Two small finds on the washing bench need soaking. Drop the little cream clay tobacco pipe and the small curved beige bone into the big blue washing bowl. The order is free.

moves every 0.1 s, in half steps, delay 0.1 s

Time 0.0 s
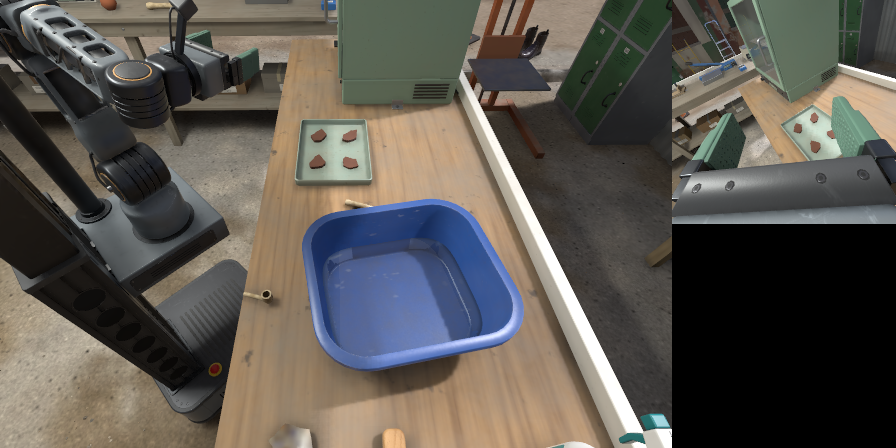C550 R453566404547507588587509452094e362556411

hold
R501512485498504500500
R503530465496510501500
R505550446493518504500
R506564433487526507463
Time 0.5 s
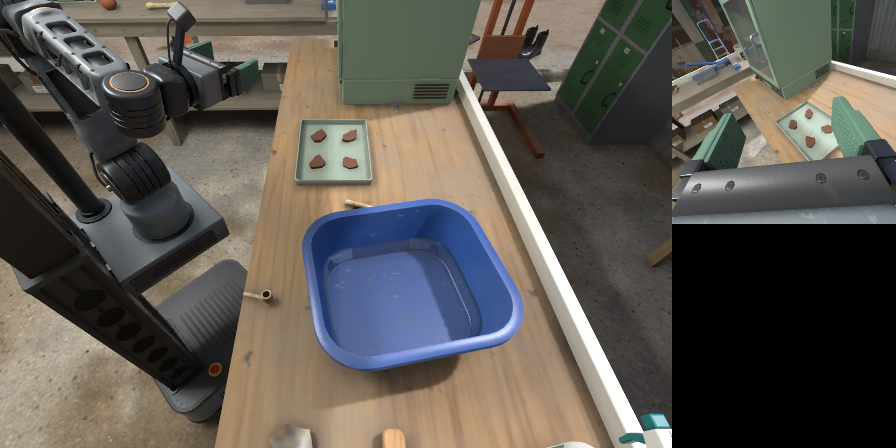C550 R454573395555511583582509444090e364556412

R506568431484530510500
R507566437482530512500
R509562443482530514500
R507558447482530514500
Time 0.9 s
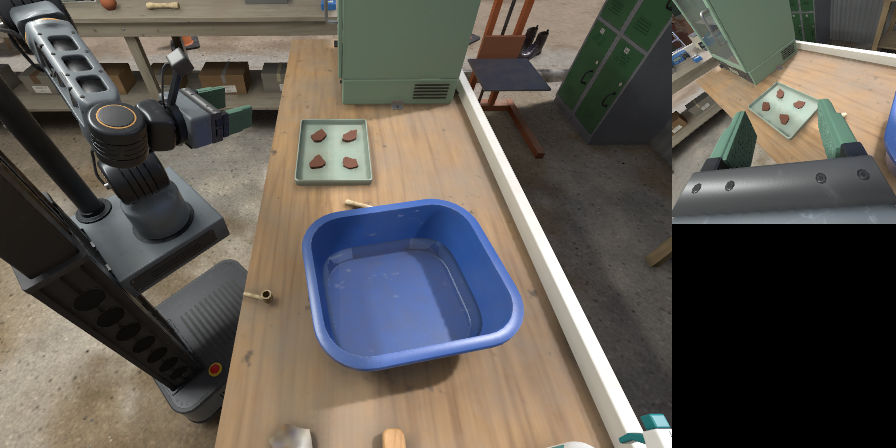C550 R455586383569524569569507428059e367555413

R506556450484530513500
R504554452485530515500
R504552452485528517500
R502552453485528517500
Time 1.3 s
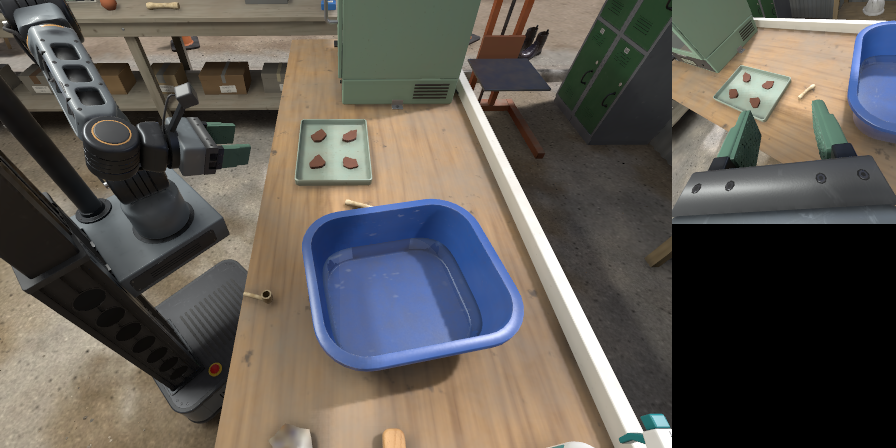C550 R456599371578541547549505413057e368556415

R502554453486530519500
R503554454488530521500
R502554453490530520500
R502556453490528520500
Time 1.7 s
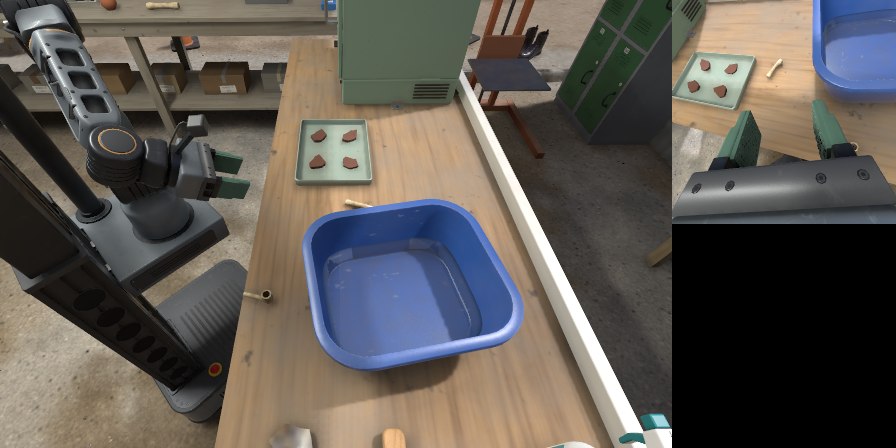C550 R456609362579555528531504405057e369555414

R502558453490528520500
R502560453492530520500
R502564451494530520500
R501570447496530519500
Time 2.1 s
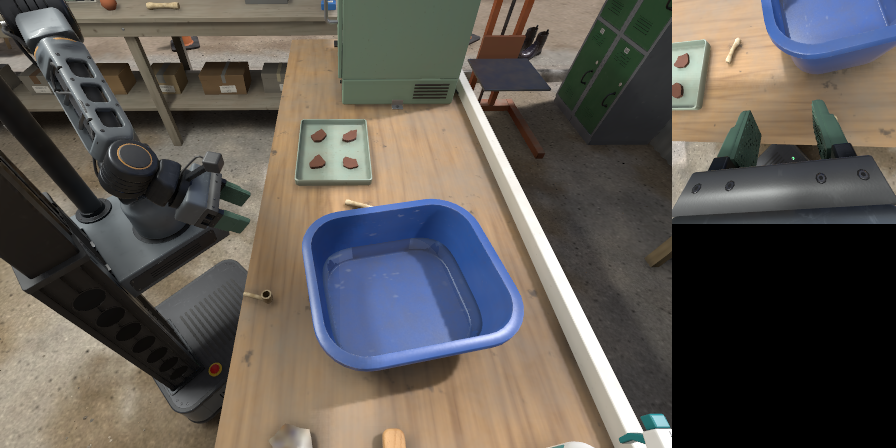C550 R456625351572569506507501400057e371554409

R503580444498532519500
R502588442498532519500
R504586450499526515500
R504580462501518512500
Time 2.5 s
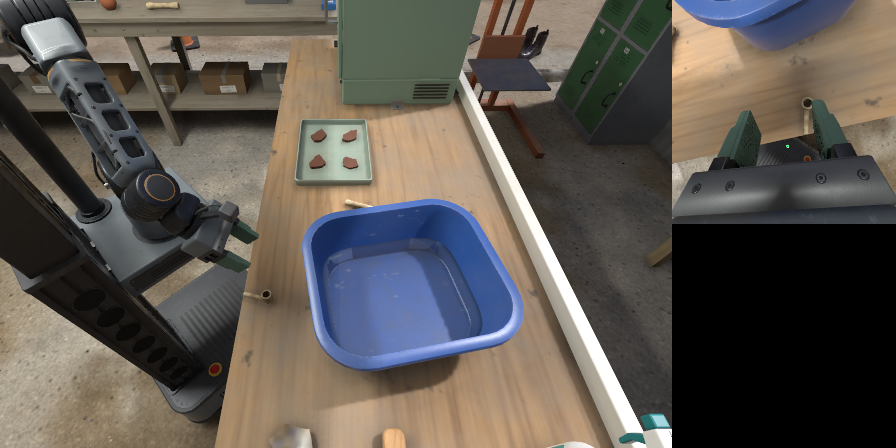C550 R456641340564576493488500401057e381552397

R503564477500512508500
R504544489499508506500
R501526496
hold
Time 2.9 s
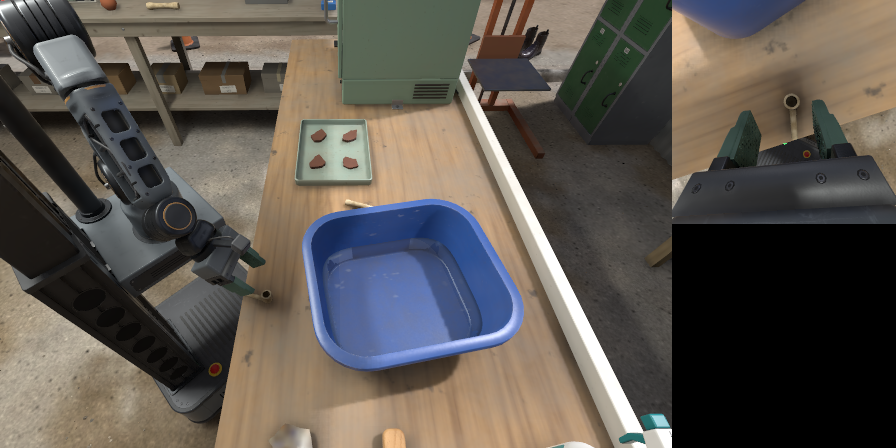C550 R457651337560579489482500402057e387552390

R500502500
hold
hold
R513514493
R533536483500502500500
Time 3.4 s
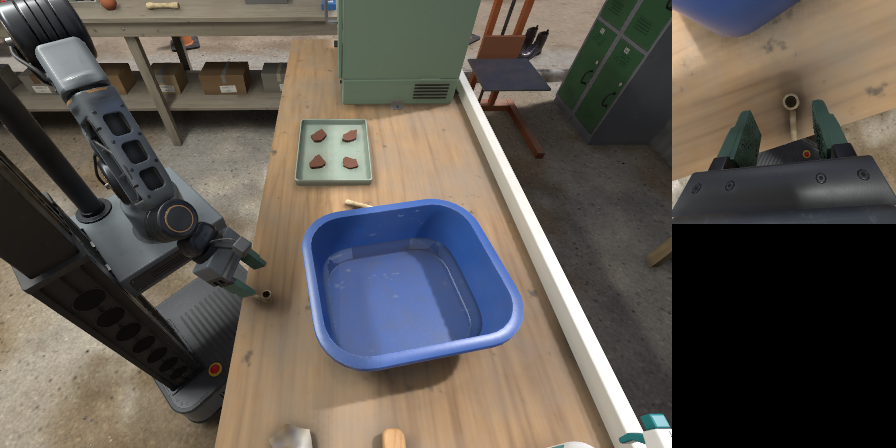C550 R457652337560579489482500402057e389553388

R539548482
R526546488500502498485
R513536495
R508526498500500500500
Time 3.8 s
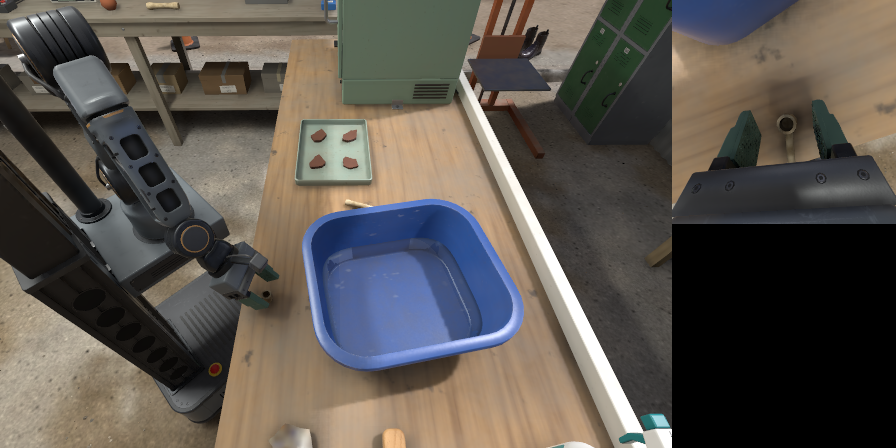C550 R464662334560579488480500402051e398555379

R504516499
hold
hold
R500498502500500500460
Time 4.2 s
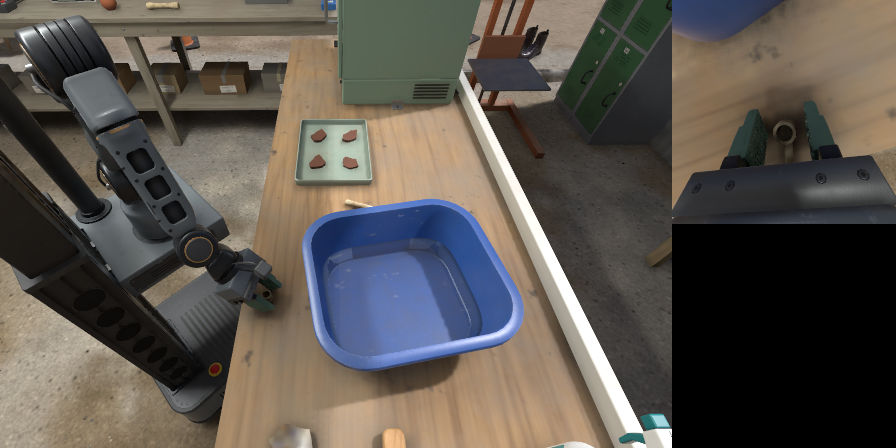C550 R464664333560579488481500402042e400556377

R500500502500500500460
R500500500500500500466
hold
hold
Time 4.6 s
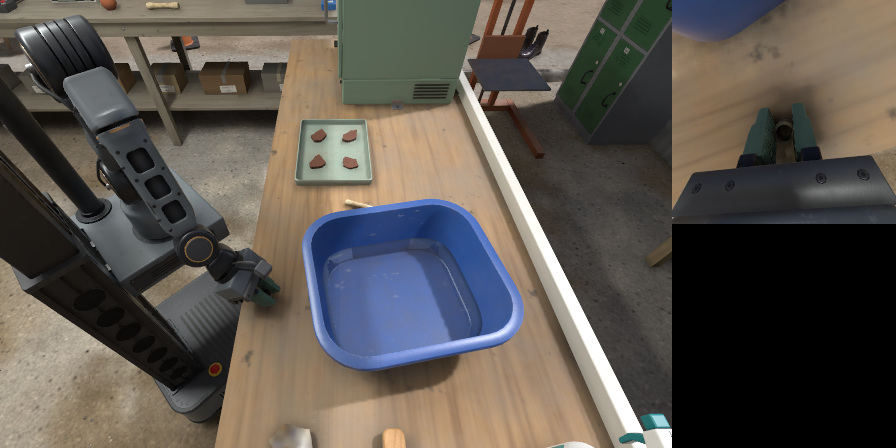C550 R464664334560579488481500402020e399556377

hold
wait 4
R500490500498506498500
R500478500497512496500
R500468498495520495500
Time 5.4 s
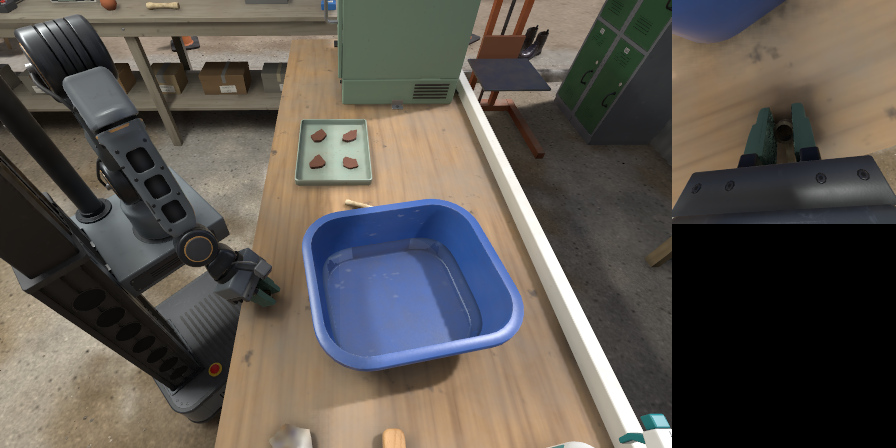C550 R464663333560579485478499403019e398555379

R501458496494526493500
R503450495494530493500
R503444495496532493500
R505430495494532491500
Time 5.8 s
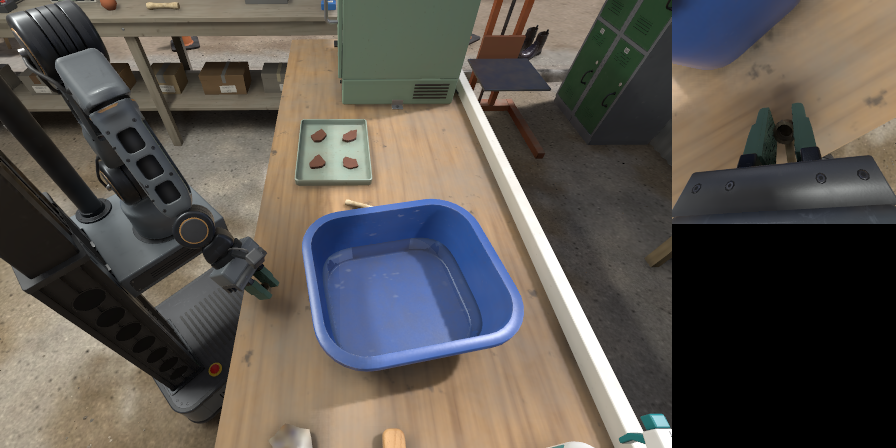C550 R465652332559574469456497410020e391553388

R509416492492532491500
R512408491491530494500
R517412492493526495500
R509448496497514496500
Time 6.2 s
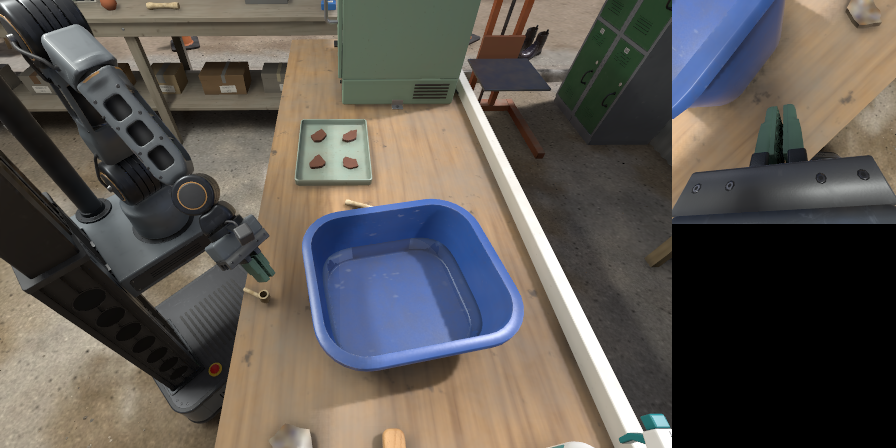C550 R467633331553569451437494423000e382552396

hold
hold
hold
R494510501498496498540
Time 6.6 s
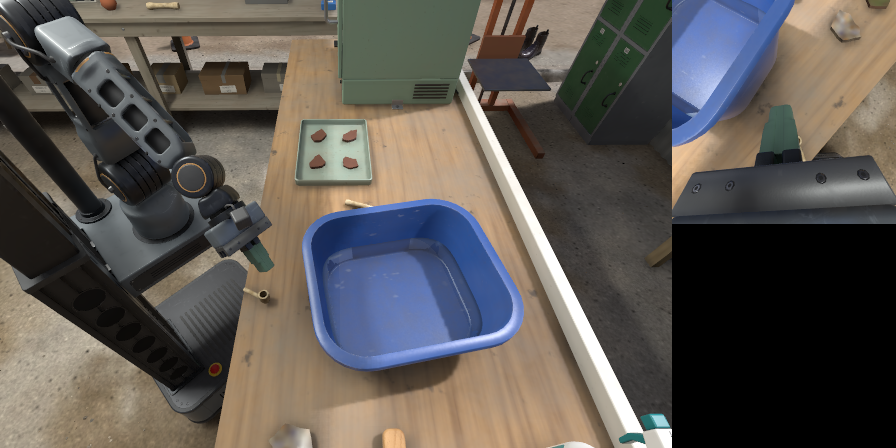C550 R468631330553568450436494424000e381552396

R488520502496492499540
R483532506500486500540
R474554512509480502540
R474564512511474504540
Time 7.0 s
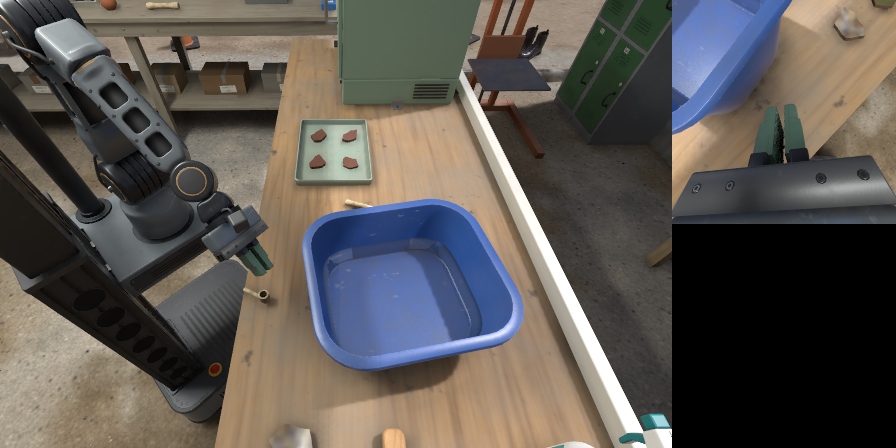C550 R464639332558569457444495418020e382552396

R480556510510470508537
R488548509508472509500
R493540506507482505500
R498530502505490503500
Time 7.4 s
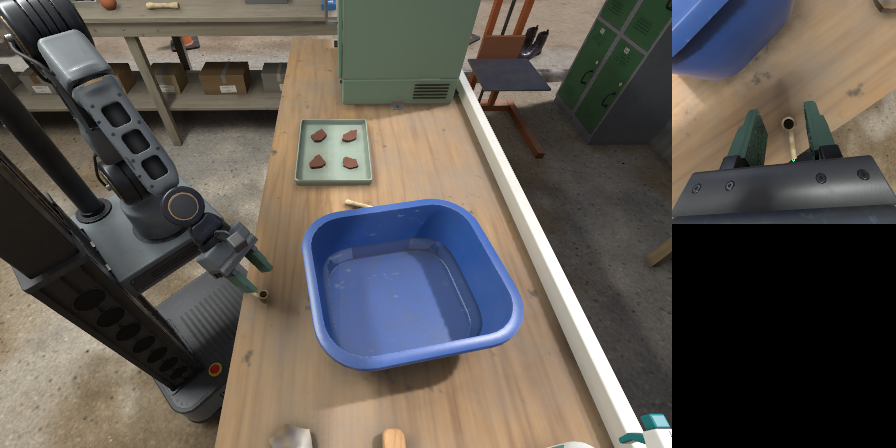C550 R461648334561574471459499409051e387552391

hold
hold
hold
R505530497503502505500
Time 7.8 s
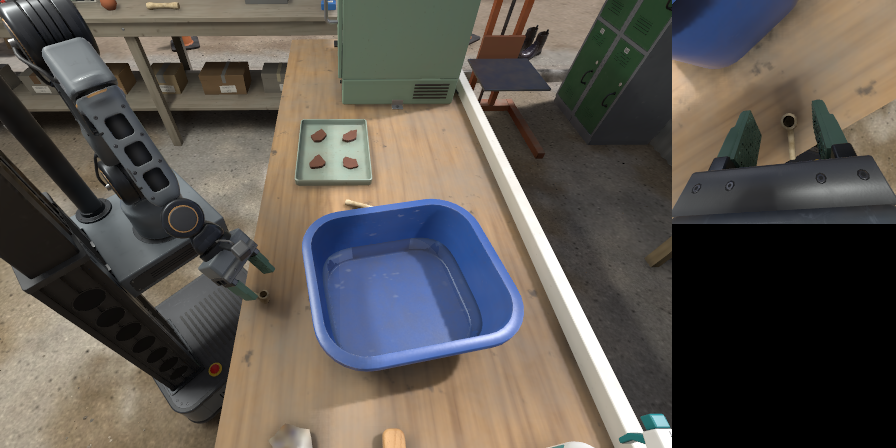C550 R461651334561575474462500408057e388552389

R509558494504502509500
R511558494504502509500
R507540496501500506485
R504526499500500502500
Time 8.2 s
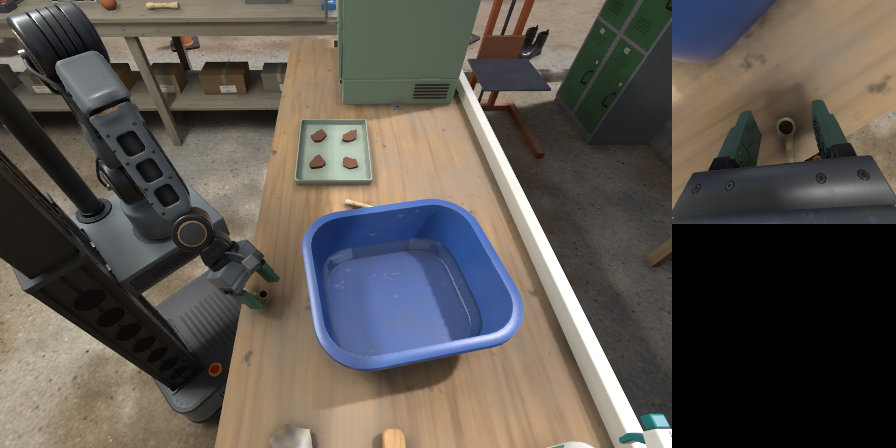C550 R462661333557579476461500408057e397555381

R502518498
hold
R500502500
hold
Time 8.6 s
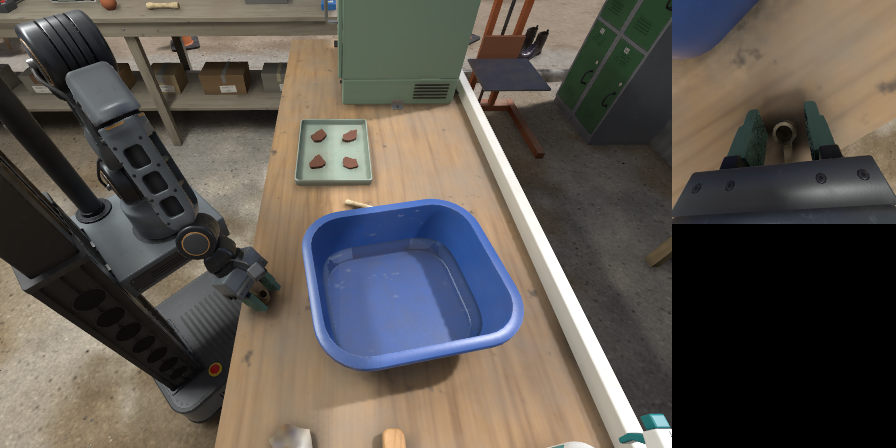C550 R463664333557579476461500408042e399555380

R500500500500500502460
R500500500500500502460
R500498500500500500467
hold
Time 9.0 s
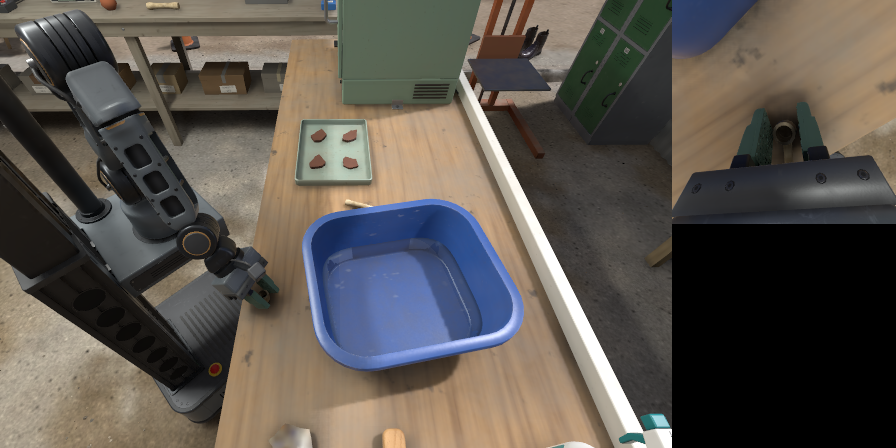C550 R463664333556579476461500408020e399555380

R500500500
hold
hold
hold
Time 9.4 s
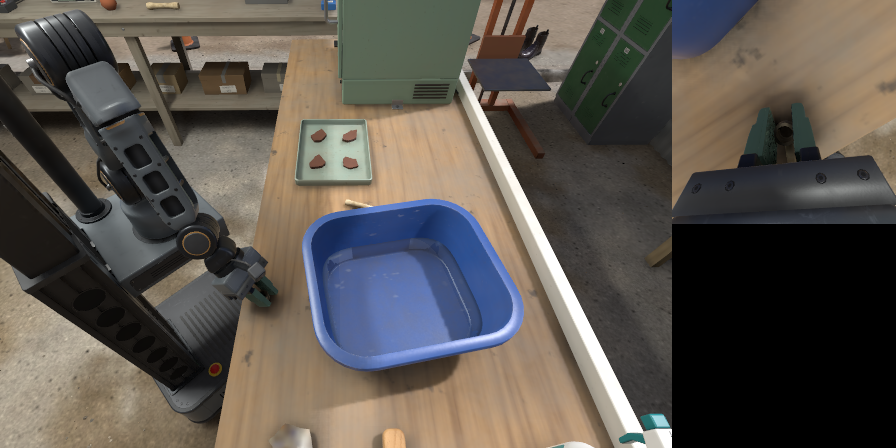C550 R463664333556579476461500408019e399555380

R500488500500506498500
R500476498498512498500
R500456498496518499500
R502438498493524497500
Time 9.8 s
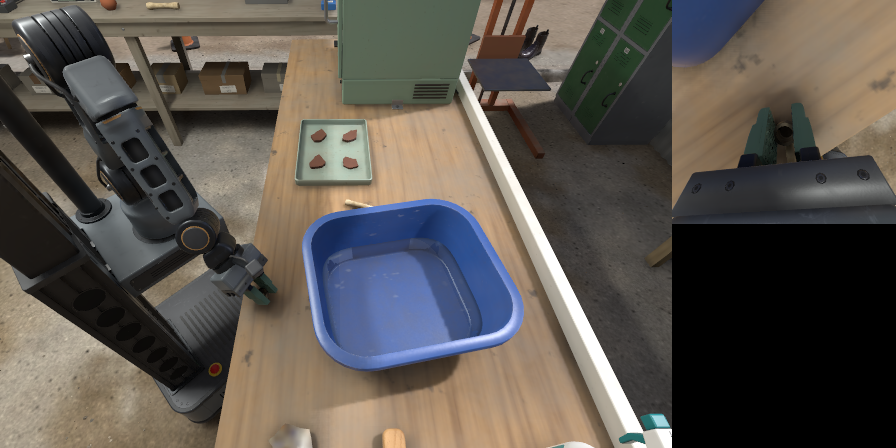C550 R463659332555578470453499412019e395554384

R504418497491528496500
R507404496491530496500
R514400497493530495500
R518400498499528494500
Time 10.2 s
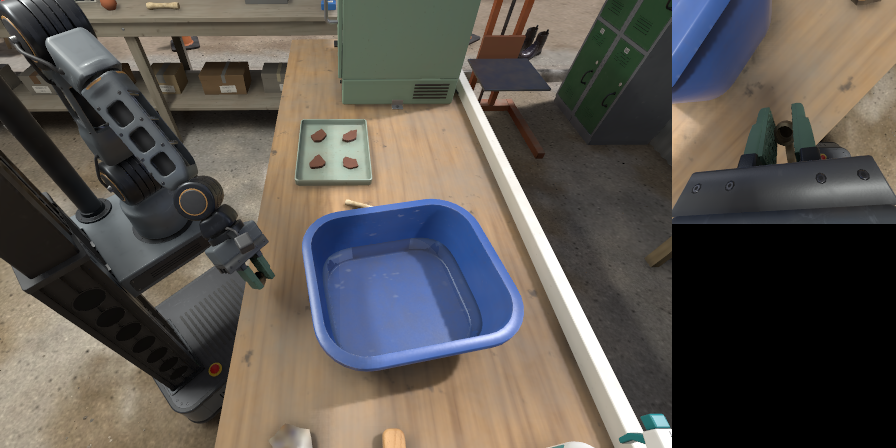C550 R465639332548574454435495424019e384552394

R526404499503522495500
R537406500504516499500
R553416501504508499500
R569428500506502499500
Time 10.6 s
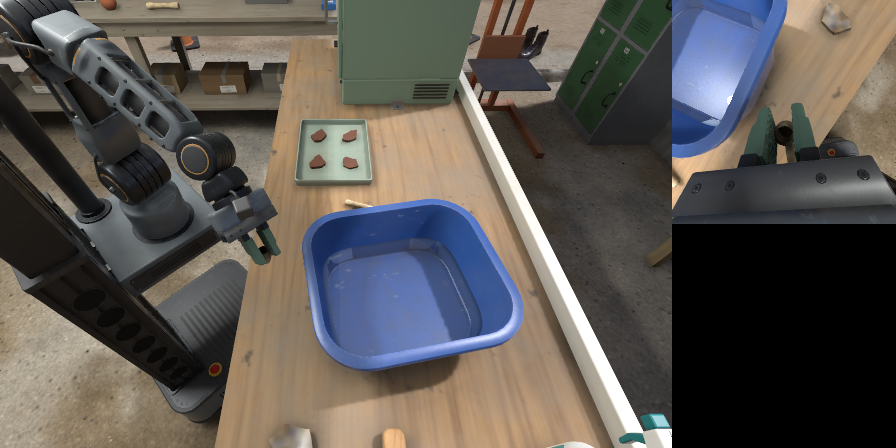C550 R472619331544574449426498433019e381552396

R584448499504496499500
R592468499502492500500
R598492498502492500500
R600514498502492502500
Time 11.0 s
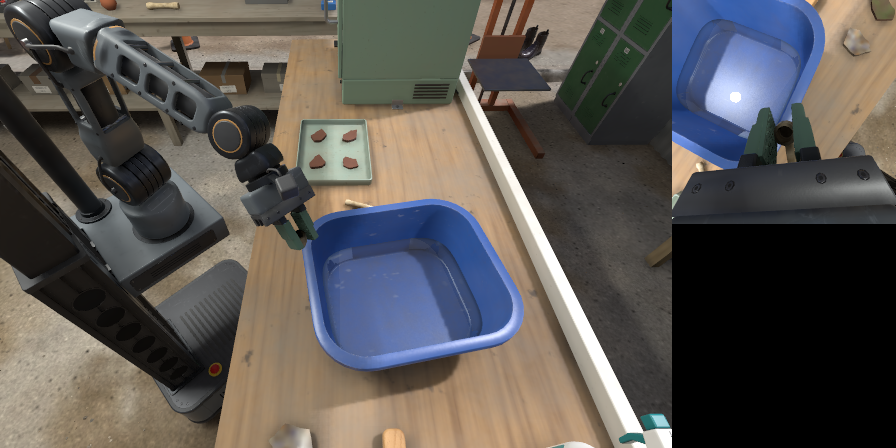C550 R492612331545576453428500430019e394553390

R595534494500492500500
R589550494500494500500
R578562490500496500500
R569572490500496498500
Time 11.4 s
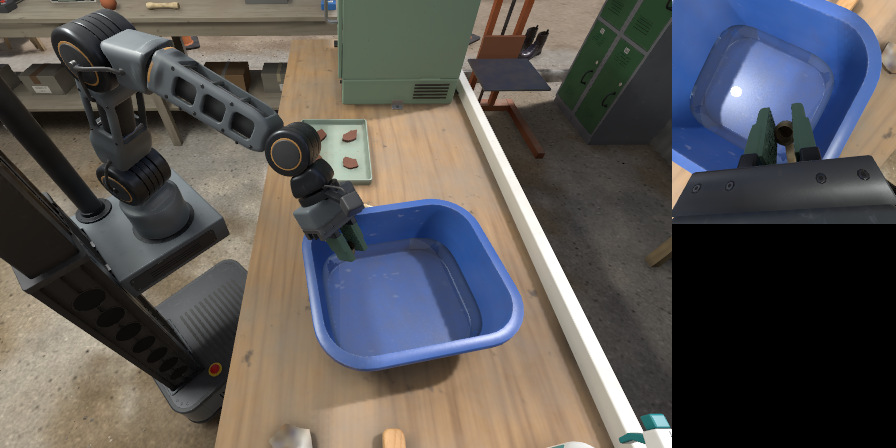C550 R513624329547577456432499427019e412559383

R561582487500496498500
R550586485500496498500
R536580484
R524570487500498500500
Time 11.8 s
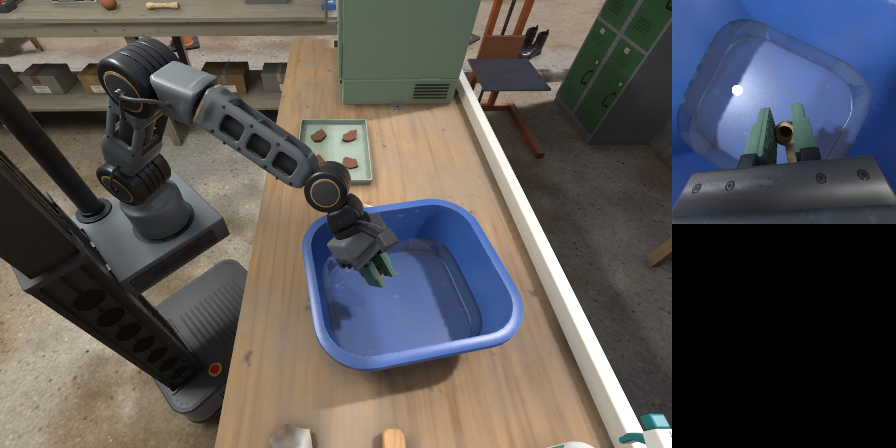C550 R522640326548577457433500425019e425567378

R514552489
R509536492
R504518497
R500506500
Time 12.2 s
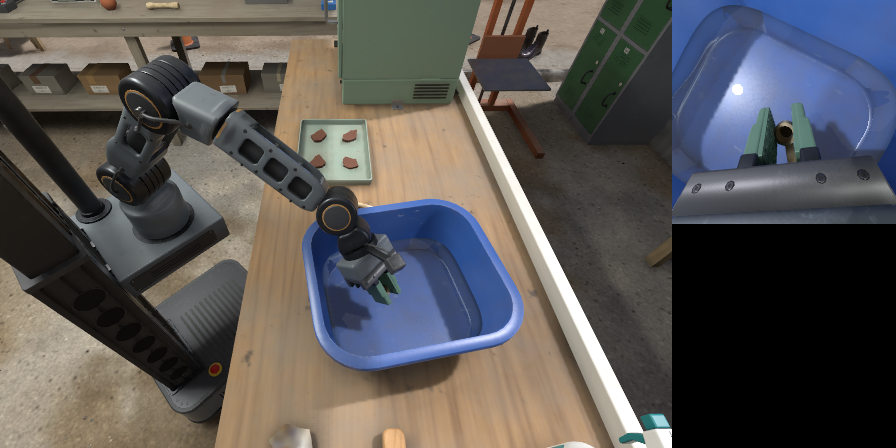C550 R524648325548577457434500425019e430571376

hold
hold
R500500500500500500523
hold
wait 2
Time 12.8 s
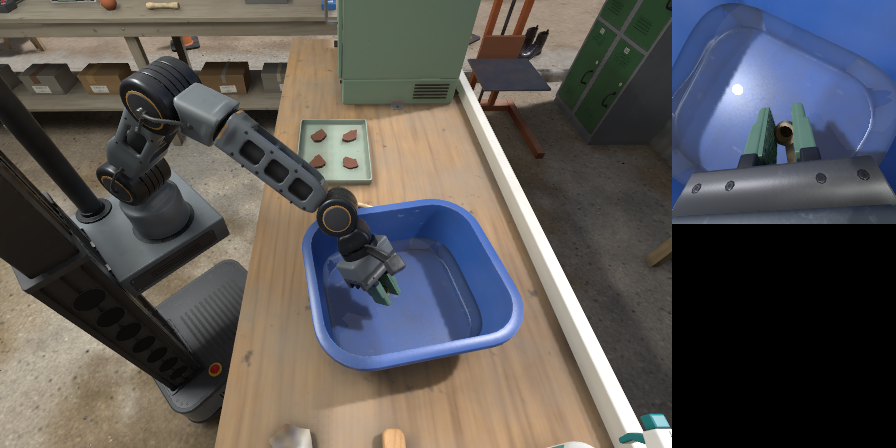C550 R524648325548577457434500425028e430571376

hold
hold
hold
hold
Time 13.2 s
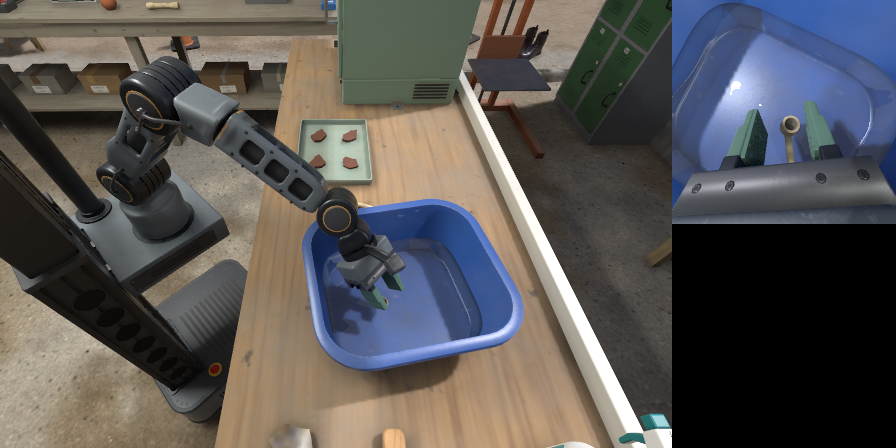C550 R524648325548577457434500425042e430571376

hold
hold
R495472507
R489444517
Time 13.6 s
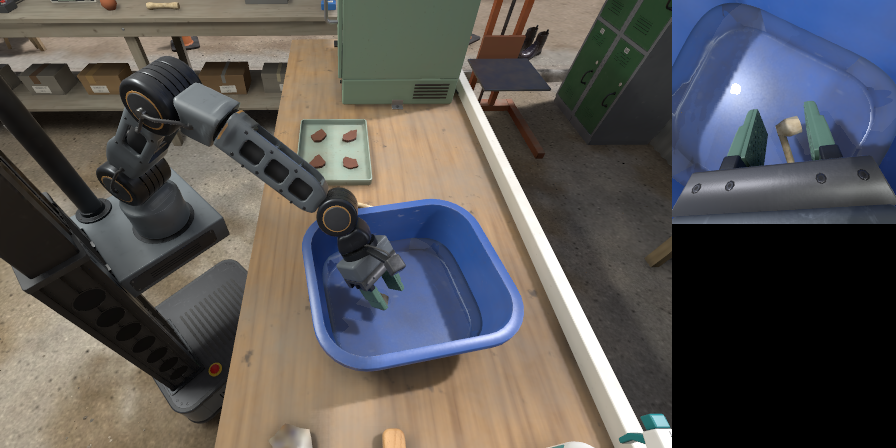C550 R524646325548577457434500425042e429570376

R485422534500498500500
R486414548500496500513
R489418566500494498500
R491430582500490500500
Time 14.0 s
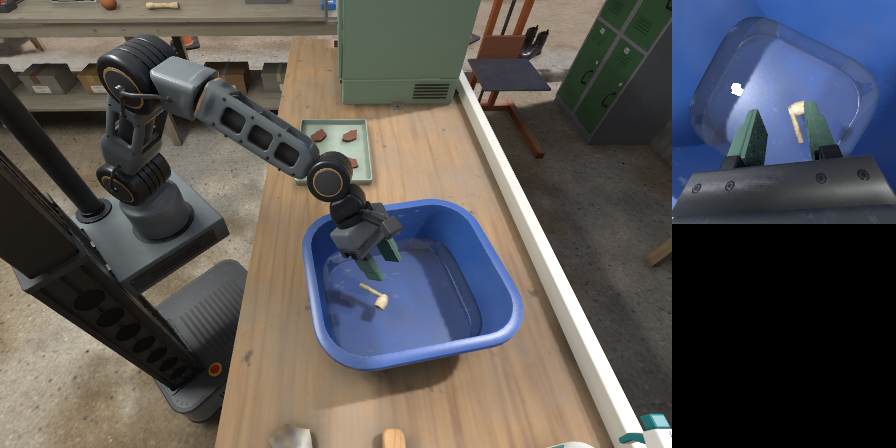C550 R521628335550576458436500423042e420563383

R491448594500488500500
R488464601500486500500
R485478605500486502500
R482490608500486502500
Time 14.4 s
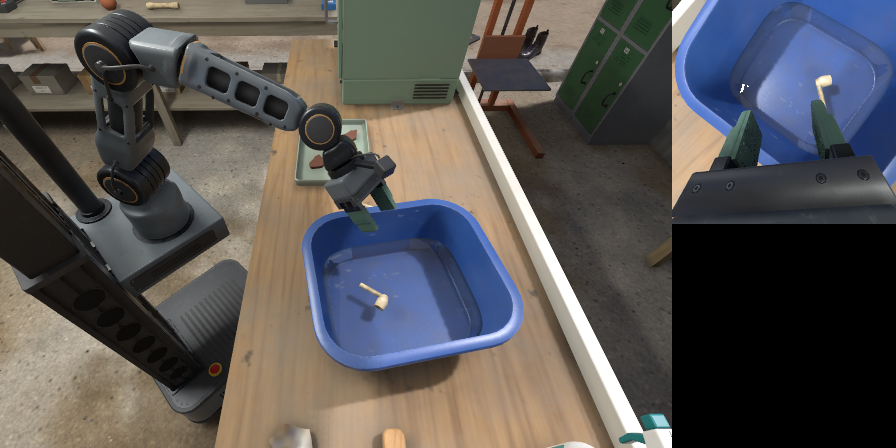C550 R519619359554576464445500417055e411558390

R480502608500486500500
R477512605500486500500
R475524603502486500500
R472536602502486500500
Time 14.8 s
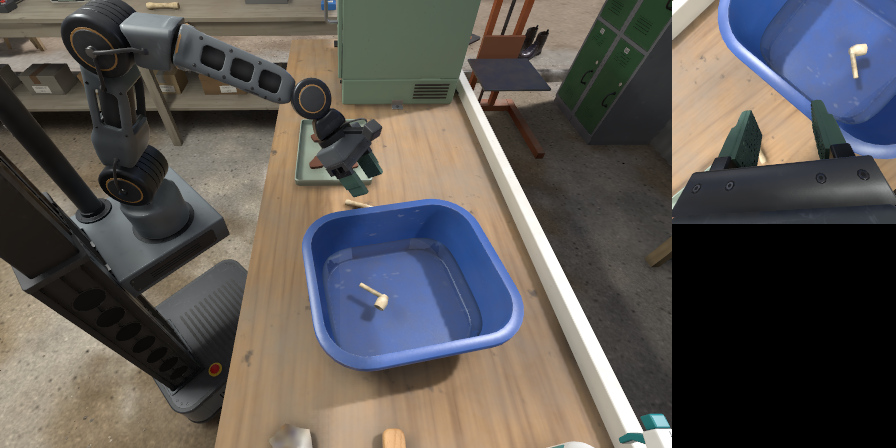C550 R514623382558576470453500412055e405555396

R473548596500486500500
R475560587500486500500
R484576571500488502500
R493588555500490502500
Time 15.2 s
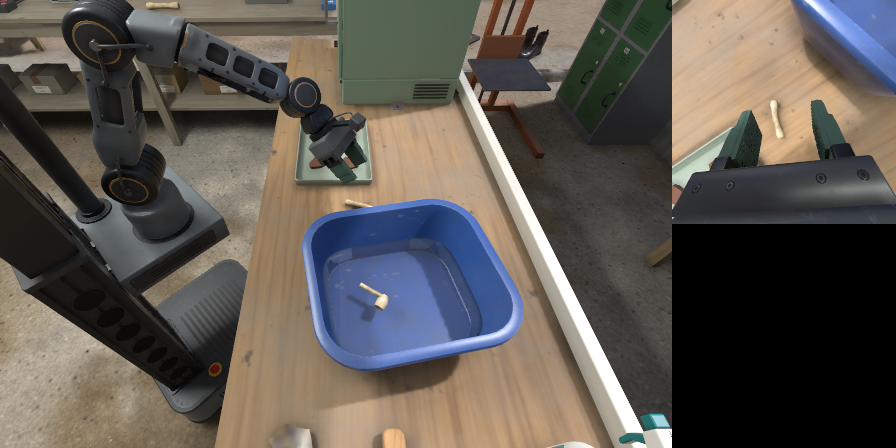C550 R509637400560576475462499408055e405556399

R507588533
R513578516502496502500
R513556505
R510534498
